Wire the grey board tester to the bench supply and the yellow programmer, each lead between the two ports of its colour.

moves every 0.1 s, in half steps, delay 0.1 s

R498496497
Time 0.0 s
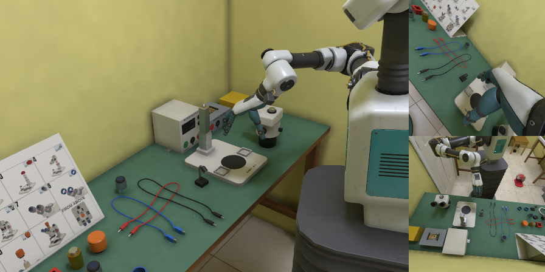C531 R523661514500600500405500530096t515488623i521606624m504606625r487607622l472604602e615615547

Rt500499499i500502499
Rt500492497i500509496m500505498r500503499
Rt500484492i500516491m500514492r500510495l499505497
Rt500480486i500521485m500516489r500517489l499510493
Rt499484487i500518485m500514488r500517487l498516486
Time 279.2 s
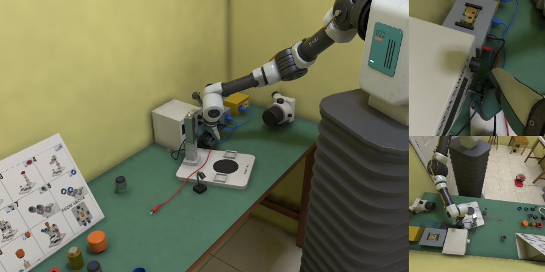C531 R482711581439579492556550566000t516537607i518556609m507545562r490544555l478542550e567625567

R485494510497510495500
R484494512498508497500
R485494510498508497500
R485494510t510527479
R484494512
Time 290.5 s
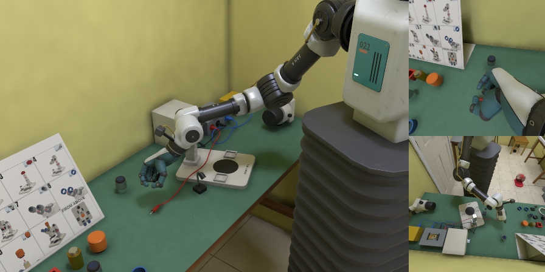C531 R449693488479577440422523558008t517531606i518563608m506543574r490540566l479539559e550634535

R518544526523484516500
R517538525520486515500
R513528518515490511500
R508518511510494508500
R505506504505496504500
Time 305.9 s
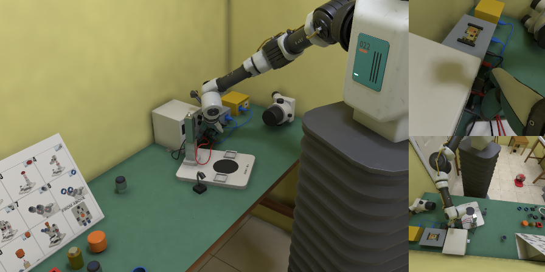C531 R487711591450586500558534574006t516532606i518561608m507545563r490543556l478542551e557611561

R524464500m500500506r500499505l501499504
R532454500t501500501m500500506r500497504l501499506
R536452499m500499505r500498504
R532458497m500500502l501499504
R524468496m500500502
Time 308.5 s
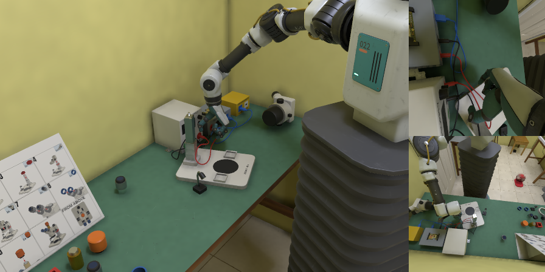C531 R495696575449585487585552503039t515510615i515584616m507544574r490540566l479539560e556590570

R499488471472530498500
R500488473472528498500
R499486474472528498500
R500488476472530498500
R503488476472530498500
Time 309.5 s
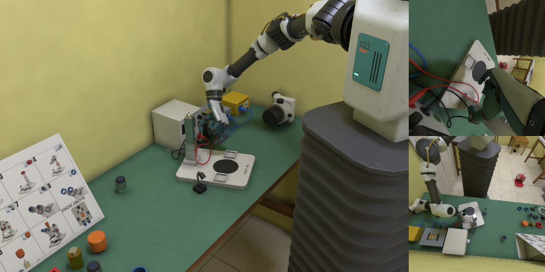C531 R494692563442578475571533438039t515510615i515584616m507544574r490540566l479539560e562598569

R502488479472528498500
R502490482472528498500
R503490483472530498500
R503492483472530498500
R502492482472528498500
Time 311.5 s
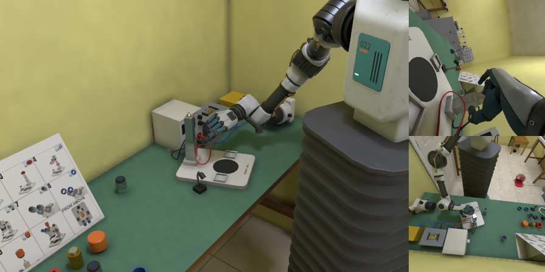C531 R494688552419554476485442420039t515510615i515584616m507544574r490540566l479539560e584620558

R500496493468528500500
R501498494468526500500
R498496494471524501500
R499496496483516500500
R499496496493508500500
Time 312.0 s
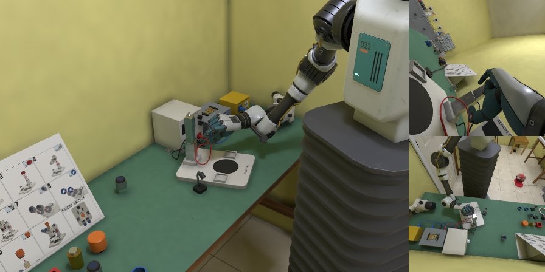C531 R494688552415549480470424441039t515510615i515584616m507544574r490540566l479539560e588623555

hold
hold
hold
R499496496488510501500
R499496496477520502500
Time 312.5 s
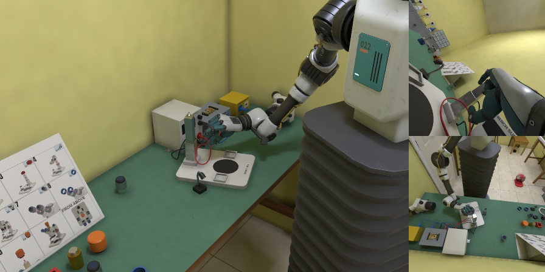C531 R494688551414548482468422446039t515510615i515584616m507544574r490540566l479539560e589624554

R500496493470524502500
R500496493470524502500
R498498494468526503500
R499498496467526501500
R499498496467526501500
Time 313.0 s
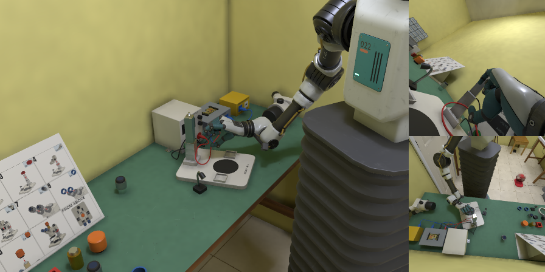C531 R494688551411543487462412473039t515510615i515584616m507544574r490540566l479539560e593627551

R501498494470524502500
R498498494468524503500
R498498494468524503500
R498498494468524503500
R501498494468524503500
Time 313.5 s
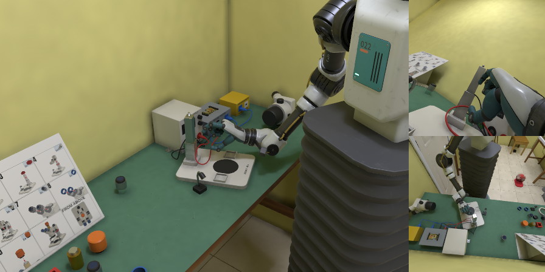C531 R494688551408538496461408511039t515510615i515584616m507544574r490540566l479539560e597631546

R499498496468524503500
R498498494468524503500
R498498494466524504500
R498498494466524504500
R498498494466522504500
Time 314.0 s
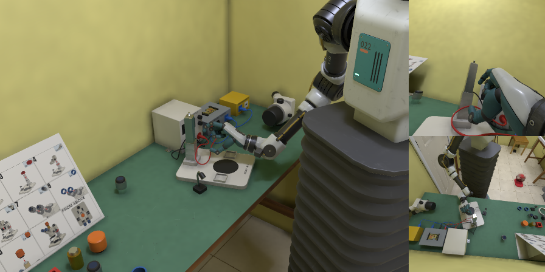C531 R494688550407536504469414541039t515510615i515584616m507544574r490540566l479539560e598632543

R497498492467522501500
R497500495467522501500
R495500496466522504500
R495500496466520504500
R497498495466520504500
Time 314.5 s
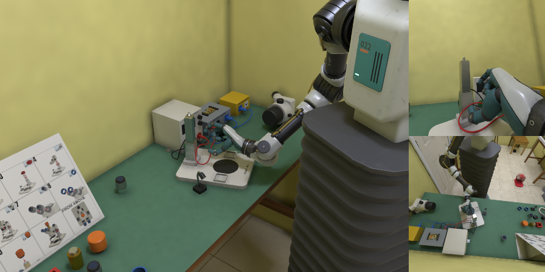C531 R493688550407535512484433572039t515510615i515584616m507544574r490540566l479539560e597634541

R495498496466520504500
R495500496466522504500
R494500495466522504500
R494500495465522505500
R493498497465520505500
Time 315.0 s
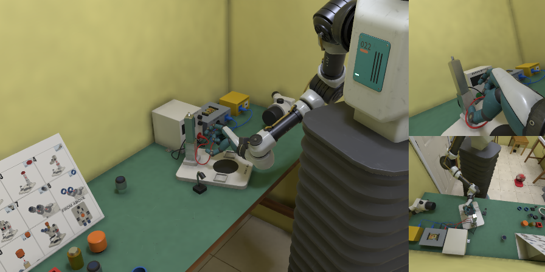C531 R492689549409536518501457590039t515510615i515584616m507544574r490540566l479539560e593634542

R493498497465520505500
R495498496466522504500
R497498495468522503500
R498498494469520505500
R497498492472518505500
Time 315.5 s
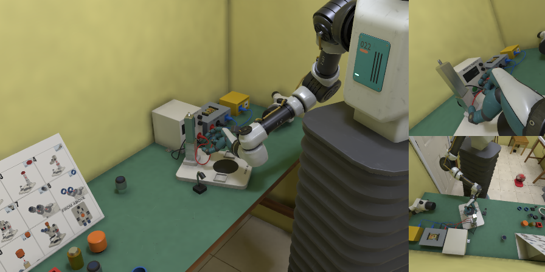C531 R491689549411539524520486597039t515510615i515584616m507544574r490540566l479539560e587633545

R498498494480514502500
R497498495487510499500
R498496497
R499496498498502501500
hold
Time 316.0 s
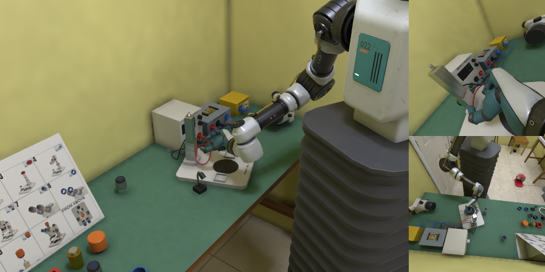C531 R491689548413541527529499596039t515510615i515584616m507544574r490540566l479539560e584632546

hold
hold
R490502500
R478508503
R463514506
R455520512499498498500
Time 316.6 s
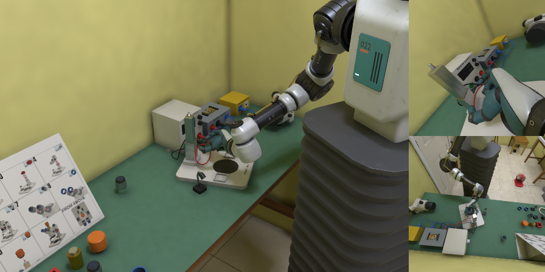C531 R489690549412540527529500596039t515510615i515584616m507544574r490540566l479539560e583633545

R455518512
R461514510
R470510506
R480506502
R488502501
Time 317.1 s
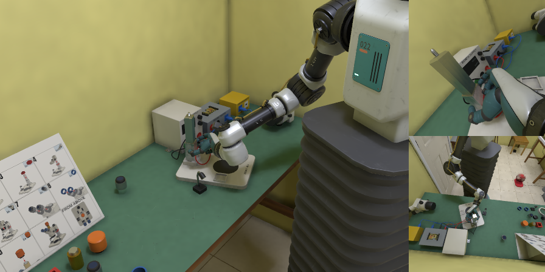C531 R479695552412541526528500596039t515510615i515584616m507544574r490540566l479539560e576636542

hold
hold
hold
hold
R502496499501502502500t501505493i501495493
R503496500
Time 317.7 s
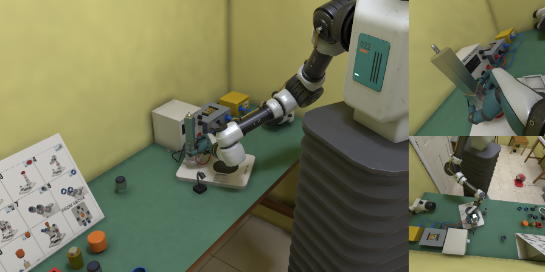C531 R478696552412541526529500596036t515511614i515582614m507544574r490540566l479539560e575636541

Rt501505493i501496493
Rt500504496i500496497
Rt501505498i500496499
Rt501505500i501495500
Rt501504500i501495500
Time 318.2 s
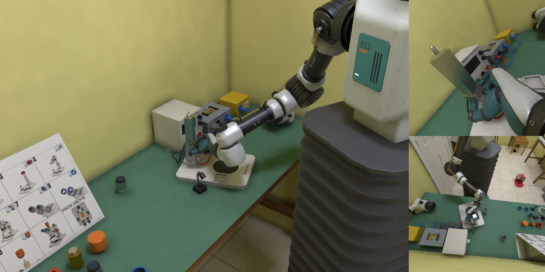C531 R478695553412540527529500596026t516519606i516575608m507544574r490540566l479539560e575636541

Rt500499500i501495500
Ri500495500
Ri500495500
Rt500499500i500495500
Rt500505499i501495498
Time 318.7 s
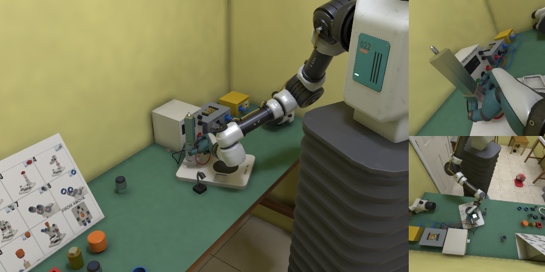C531 R478695553412540527529500596022t516518606i517568608m507544574r490540566l479539560e575636541

Rt501518495i503486492m500500497r500500498l500500498
Rt503527490i505477485r500500497
Rt503529487i506474482m500500497r500500497l501500497
Rt503531486i506472481m500500497r500500497
R502496503502502499500i506471481m500500497r500500497l501501497
R507496510502504499500m500500497r500500497
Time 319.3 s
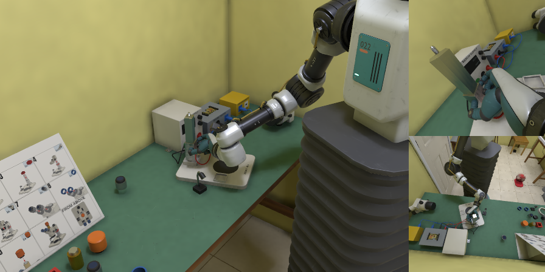C531 R478695552412540526529500596019t516522607i517568608m507544570r490540562l479539556e575636541

R512496516500508500500i507471480m500500497r500500497l500500498
R516498523500510500500t504530484m500500497r500501497l500500498
R521498529502510499500
R524498534503510498500t504531484m500500497r500501498l500501498
R528498536503512498500
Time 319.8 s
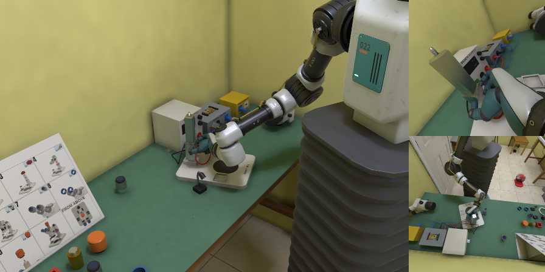C531 R479695554413540530533501595019t516521609i517566609m507544565r490541558l479540553e574635542

R531498537502512499500
R533498536502512499500t503533481i506473480m500501499r499501499l500501499
R533498536502512499500
R534498535502512499500
R536496533502510499500r500502500
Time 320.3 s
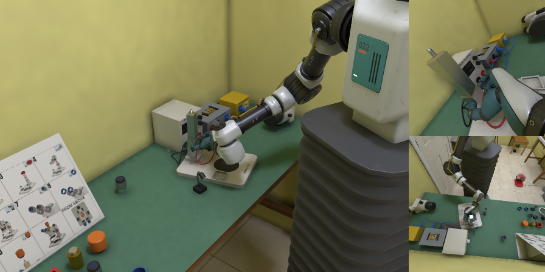C531 R482695560416540536540501592020t518519611i518564608m507545563r490542556l478541551e574634544

R536496533502510499500
R536496531502510499500
R534496527502508499500
R532496524502506499500
R528496519
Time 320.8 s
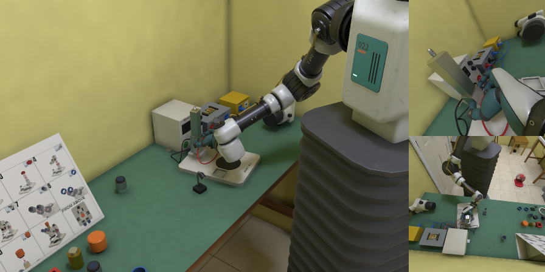C531 R485695565419540542546500589020t518519611i518564608m507545563r490543556l478541551e574632546

hold
hold
hold
hold
hold
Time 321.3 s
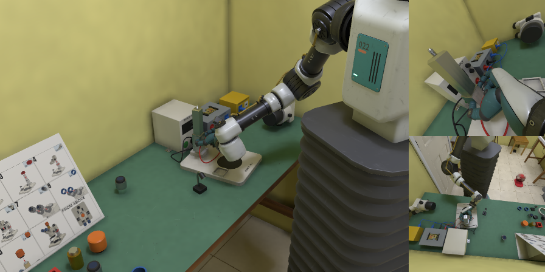C531 R487695566419540543547500588020t518519611i518564608m507545563r490543556l478541551e574632546

R513496501t500520492i502485492
R512496499t500499500i500499500
R509496496t500498500i500502500
R508498494t500496499i501504500
Rt498493498i499513499m500499503r500499502l500499501
R502498496t497486507i497520509m500499507r500498506l501497503
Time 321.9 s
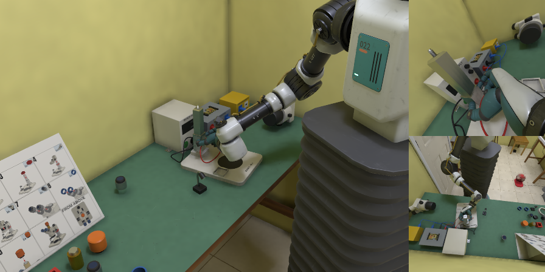C531 R488695566419540543547500588026t518515611i518568609m507545563r490543556l478541551e575632546

Rt497492508i497515509m500498507r500499504l501498505
Rt498499503m500500506r500497504
R505494494t500503500m500500505r500499504l500500502
R513490491t500502499r500498503l500500502
R526482484r500500502
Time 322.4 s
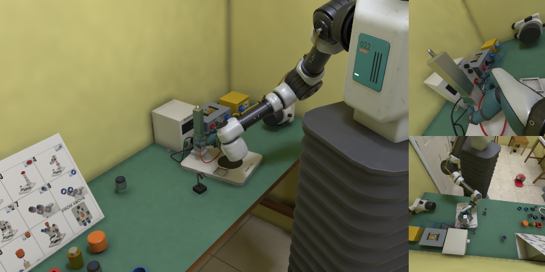C531 R489695566419540543547500588042t515508617i515585617m507543572r490540563l479539556e575632547

R534474479r500500502l501500502
R542466476
R542464476l500500502
R534470479
R521480485
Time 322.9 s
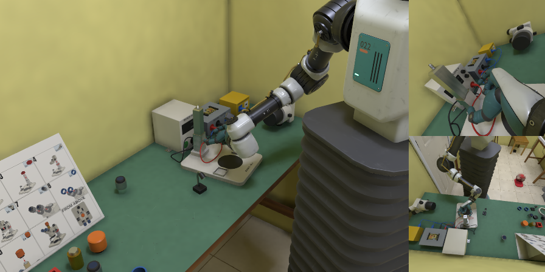C531 R497689561419541543547500588041t515508617i515585617m507543574r490540566l479539559e581628551

R509488491
R502494496
hold
hold
R499494496
R498488494502496499500
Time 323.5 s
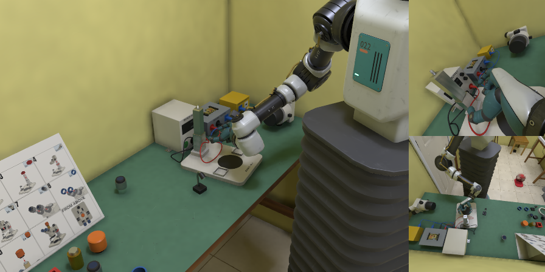C531 R500686559419540543547500588041t515508617i515585617m507543574r490540566l478539560e582627552

R496480491502492499500
R496474488502490499500
R498476490503492500500
R499484491
R498490494502498499500
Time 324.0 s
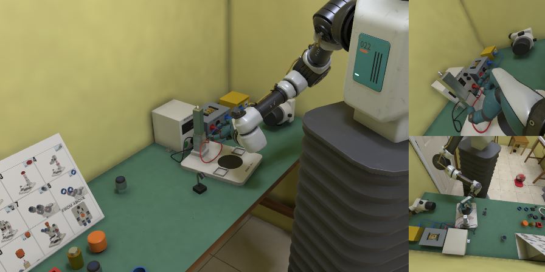C531 R500682558417540539542498591041t515508617i515585617m507543574r490540566l478539560e583624555

hold
hold
hold
B500500498
B501502491
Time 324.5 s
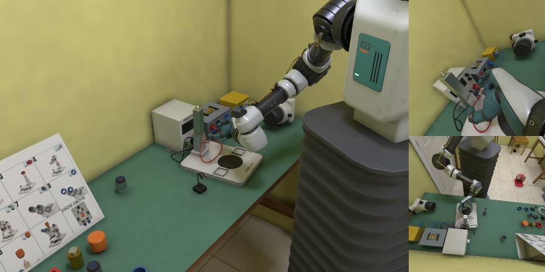C531 R500682557417541538541498591041t515508617i515585617m507543574r490540566l478539560e582623555

B502503481
B503505471
B504506463
B505507454
B506508445
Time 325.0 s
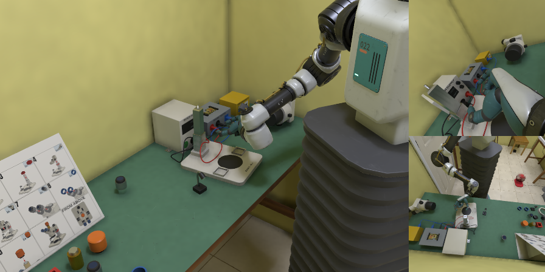C531 R510681564421541546550498587041t515508617i515585617m507543574r490540566l478539560e591624554

B507510438
B508511433
B508511428
B509511422
B509512420
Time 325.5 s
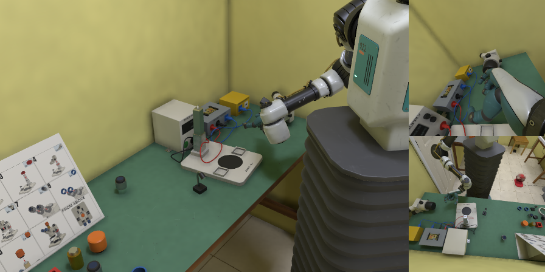C531 R538681576435541564570498572041t515508617i515585617m507543574r490540566l478539560e613624547

B509513419
B509512420
B510512420
B509512424
B508511426
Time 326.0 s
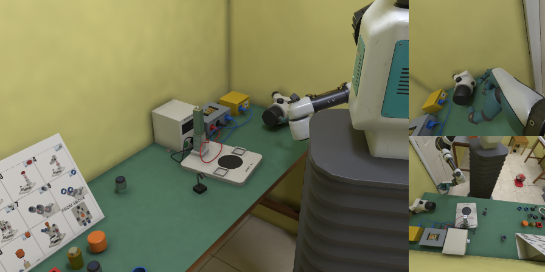C531 R579682581460541582589498545041t515508617i515585617m507543574r490540566l478539560e642624527

B508510431
B507510436
B506509443
B505508452
B505506460
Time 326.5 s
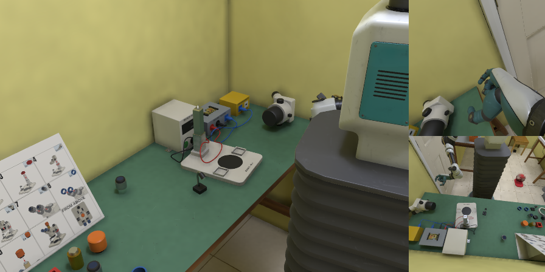C531 R607681576479541589597498524041t515508617i515585617m507543574r490540566l478539560e656623510

B504505468
B503503477
B501502488
hold
hold
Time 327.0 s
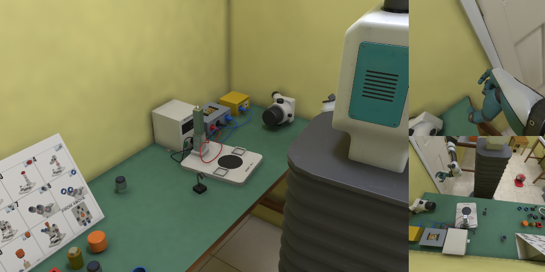C531 R616682574486541590599498516041t515508617i515585617m507543574r490540566l478539560e660623504

hold
hold
R497500500
R497514500e500514503
R497532500e500532503
R499548498e498546501
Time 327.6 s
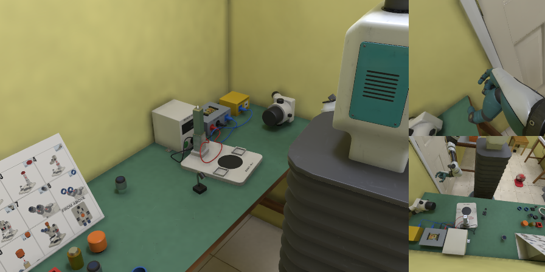C531 R616684574486541590599498516041t515508617i515585617m507543574r490540566l478539560e659627503

R499550498e498548501
R497546500e498544504
R497542500e500542507
R497530500e504532517
R497514500e504516517
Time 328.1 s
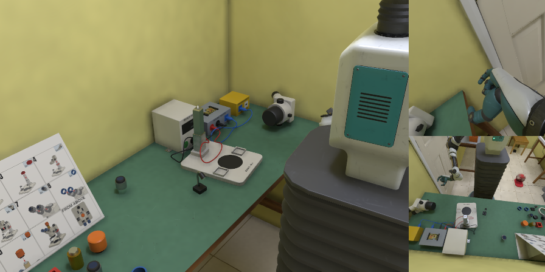C531 R616697573486541590599498516041t515508617i515585617m507543574r490540566l478539560e659638504

hold
hold
hold
hold
hold
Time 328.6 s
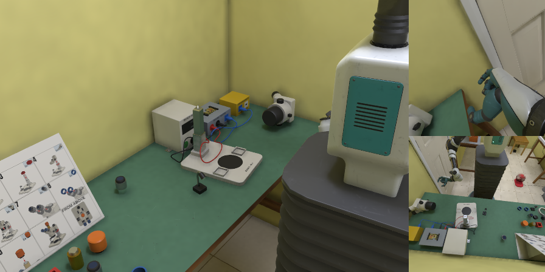C531 R616697574486541590599498516041t515508617i515585617m507543574r490540566l478539560e660638505

R497498500
R492496503500498500500
R487494509503494500500
R479492519503490500500
R472492527506488501500
R463488534507482500500
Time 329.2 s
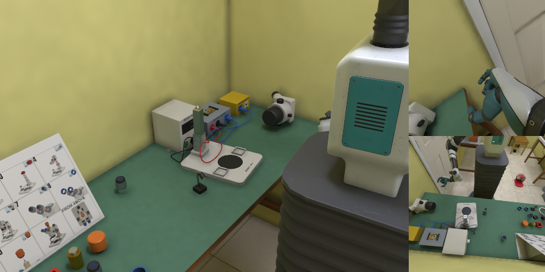C531 R613697576482539590598498521041t515508617i515585617m507543574r490540566l478539560e659639506

R454484539508478501500
R447478547510474500500
R438474551512470499500
R430470554513466498500
R423464554514462495500
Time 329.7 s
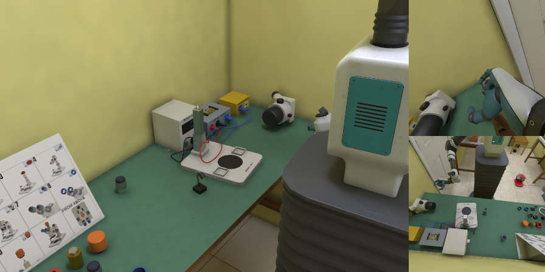C531 R599692587462531587591496541041t515508617i515585617m507543574r490540566l478539560e656639510

R418460553515460494500
R412456552518456490500
R410454549519454489500
R405452545520452486500
R404452538520452483500
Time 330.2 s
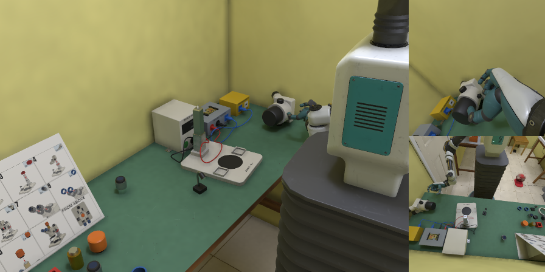C531 R579683599437524574573484567041t515508617i515585617m507543574r490540566l478539560e652639514

R404450534521450478500
R408452526523450474500
R412456521523450469500
R418462516523450467500
R425468511524450464500
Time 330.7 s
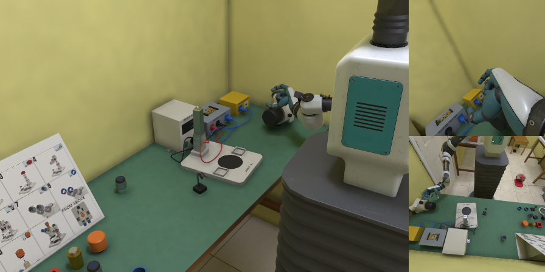C531 R553671606415529544529456585041t515508617i515585617m507543574r490540566l478539560e646637523

R437476508524452461500
R446482506523456459500
R457488506521458456500
R470492506521460453500
R483496507520464452500
